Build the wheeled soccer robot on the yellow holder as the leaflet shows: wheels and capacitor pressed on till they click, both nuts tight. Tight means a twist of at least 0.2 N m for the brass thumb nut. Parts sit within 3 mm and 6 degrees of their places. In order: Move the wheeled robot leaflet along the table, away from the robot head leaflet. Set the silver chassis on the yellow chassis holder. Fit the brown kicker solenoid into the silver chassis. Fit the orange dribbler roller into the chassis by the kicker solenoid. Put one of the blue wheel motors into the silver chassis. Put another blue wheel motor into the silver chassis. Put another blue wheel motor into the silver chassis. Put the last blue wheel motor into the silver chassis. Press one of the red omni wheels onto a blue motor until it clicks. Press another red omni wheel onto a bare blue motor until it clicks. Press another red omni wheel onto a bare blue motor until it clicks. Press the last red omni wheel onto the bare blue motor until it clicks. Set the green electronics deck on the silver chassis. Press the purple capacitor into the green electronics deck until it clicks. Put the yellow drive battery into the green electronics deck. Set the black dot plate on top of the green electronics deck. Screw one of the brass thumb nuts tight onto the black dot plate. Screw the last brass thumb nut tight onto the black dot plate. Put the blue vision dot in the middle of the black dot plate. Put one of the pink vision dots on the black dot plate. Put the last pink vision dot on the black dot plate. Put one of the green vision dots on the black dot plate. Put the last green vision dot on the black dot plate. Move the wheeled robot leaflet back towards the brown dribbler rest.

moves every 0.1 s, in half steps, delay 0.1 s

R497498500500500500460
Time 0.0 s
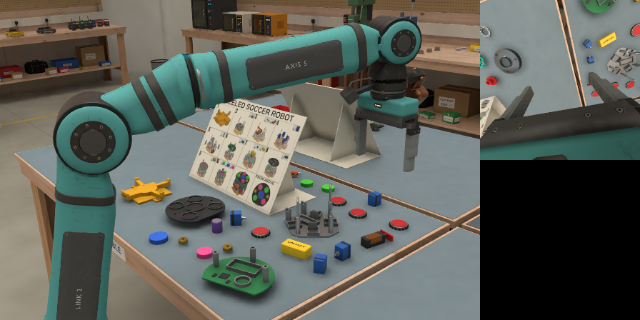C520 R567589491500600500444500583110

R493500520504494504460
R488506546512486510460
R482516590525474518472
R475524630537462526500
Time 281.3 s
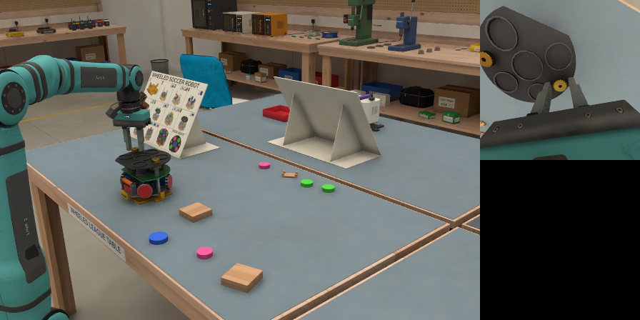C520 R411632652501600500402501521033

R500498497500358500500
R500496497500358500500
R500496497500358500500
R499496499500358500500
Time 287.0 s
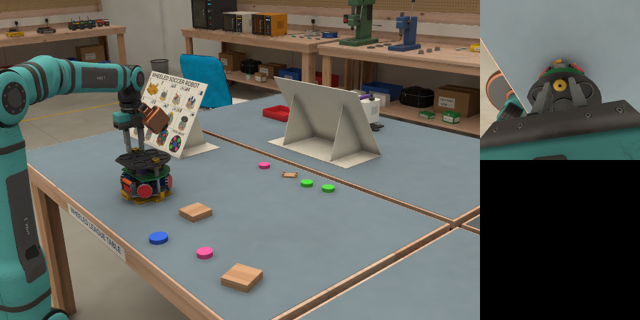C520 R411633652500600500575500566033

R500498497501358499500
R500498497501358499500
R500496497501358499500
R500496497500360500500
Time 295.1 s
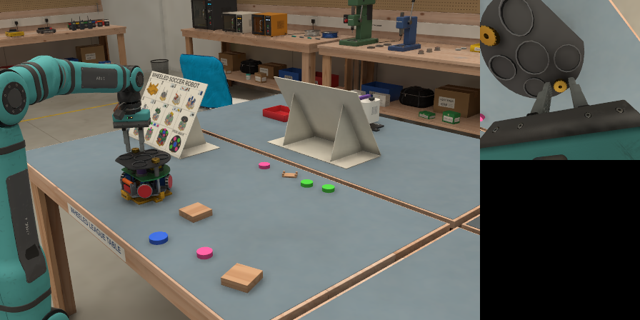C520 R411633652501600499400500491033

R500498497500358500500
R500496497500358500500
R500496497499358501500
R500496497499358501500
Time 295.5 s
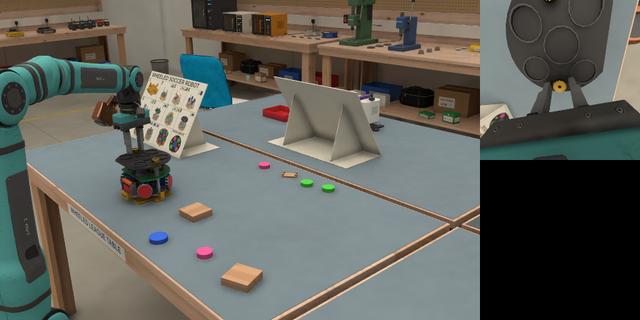C520 R411633652501600500438501422033

R500498497499358501500
R500498497500358500500
R500498497500358500500
R499498499500358500500
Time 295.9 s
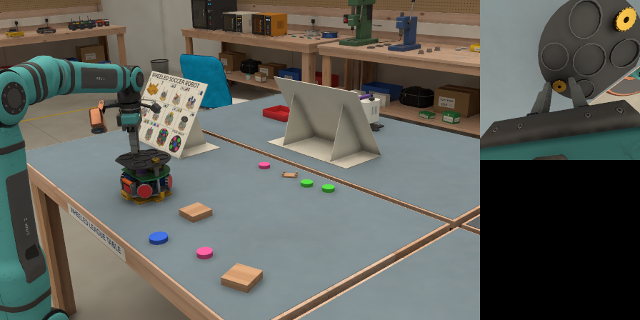C520 R411633652500600500513500401033

R499498499500358500500
R499498499500378500500
R500496497500420500500
hold
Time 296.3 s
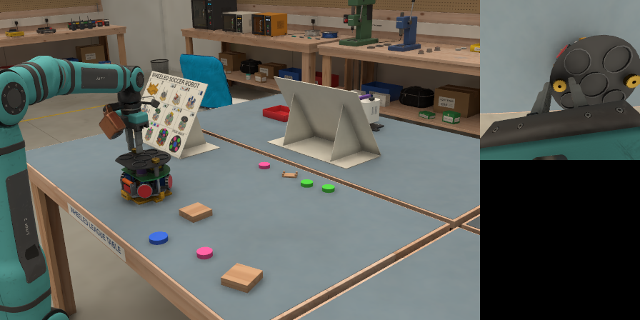C520 R411633652500600501578501437033

hold
hold
hold
R499498499500504500467
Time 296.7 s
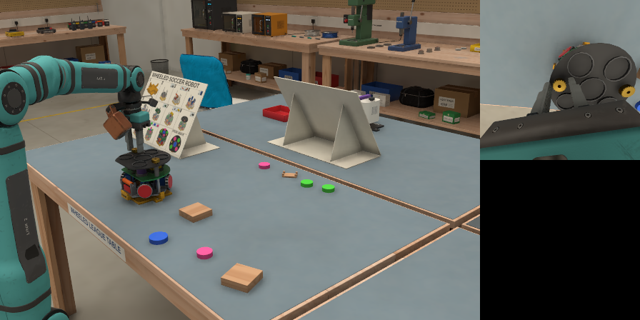C520 R411633652500600500584500445033

R499498499500510500500
R500498497500544500500
R500498497500580500500
R500498497500610500500
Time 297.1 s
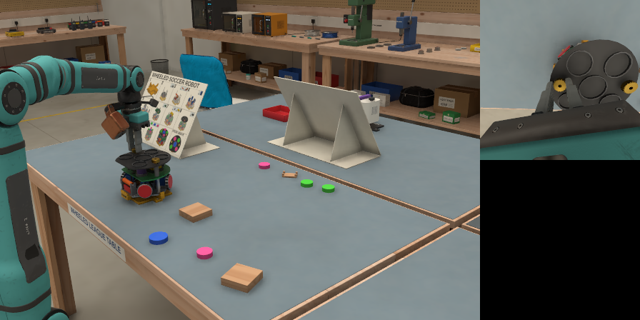C520 R411633652500600500576500435023

R500498497500624500500
R500498497500626500500
R500498497499628501500
R500498497499626501500
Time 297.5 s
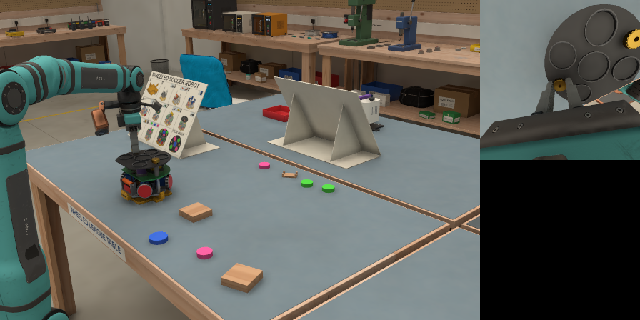C520 R411633652500600500518500402023

R500498494499628501500
R500498494500628500500
R500498494500628500500
R500498494500626500500
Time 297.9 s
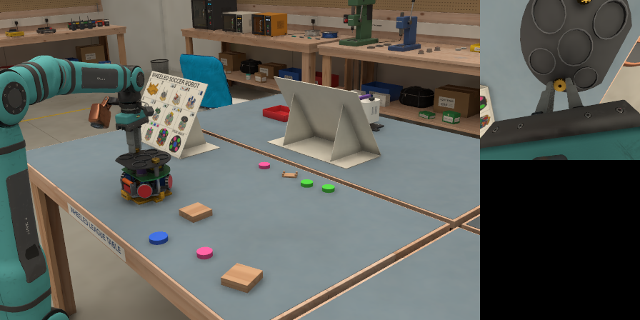C520 R411633652499600500449500414023

R500498494499622501500
R500498494499600501500
R500498494499576501500
R500498497499554499500
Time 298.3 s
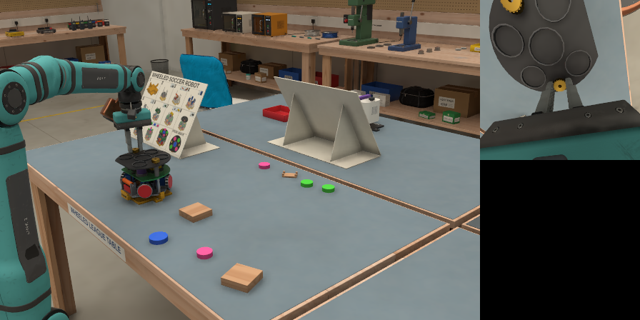C520 R411633652499600500407499462023

R500498497499546499500
R500498497500542500500
R500498497500546500500
R500498497500568500500
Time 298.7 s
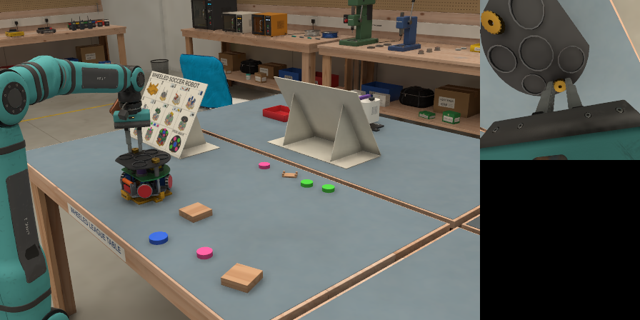C520 R411633652499600500401499489021

R500498497500594500500
R500498497500616500500
R500498497500624500500
R500498497500626500500
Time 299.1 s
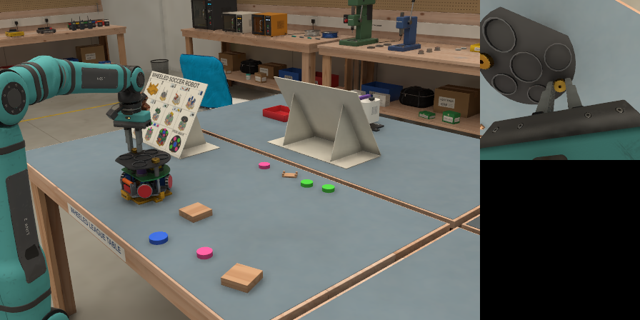C520 R411633652499600500408499540021

R500498497500626500500
R500498497500626500500
R500498497500628500500
R500498497500628500500
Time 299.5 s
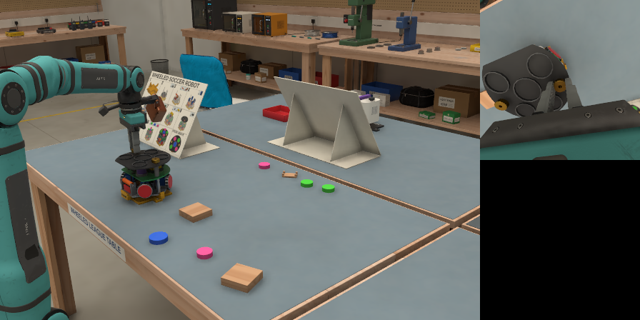C520 R411633652499600501457499590021

R500498497500476500500
hold
hold
hold
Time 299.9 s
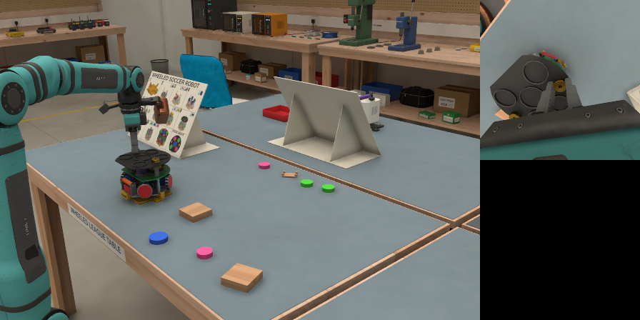C520 R411633652499600501469499595021

hold
R500498497500510500500
R500498497500530500500
R499498496500544500500
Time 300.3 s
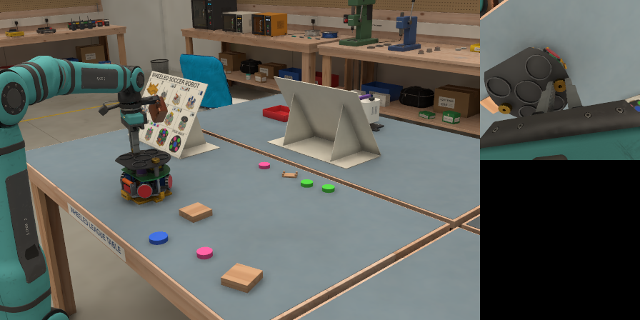C520 R411633652499600501459499591021

R496498496500548500500
R496498496500548500500
R496498496500546500500
R496498496500534500500
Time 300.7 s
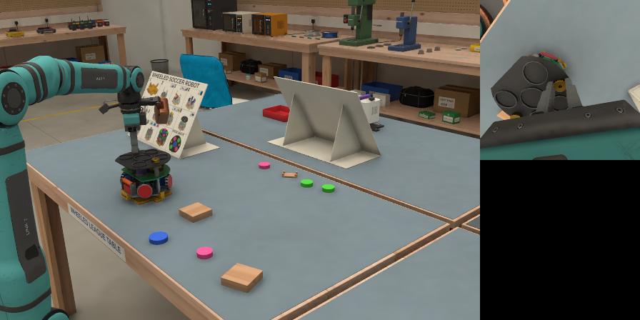C520 R411633652500600501484499599021

hold
hold
R497498494499504501500
hold
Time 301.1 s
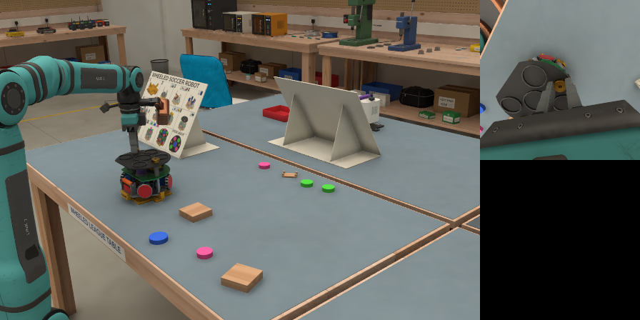C520 R411633652500600501495499600021

hold
hold
R499498496499514501500
R499498496499526501500
R499498496500538503500
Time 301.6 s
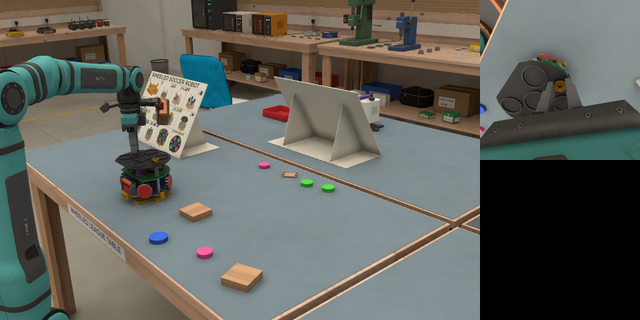C520 R411633652500600501496499600021

R499498496500540500500
R499498496500530500500
hold
hold
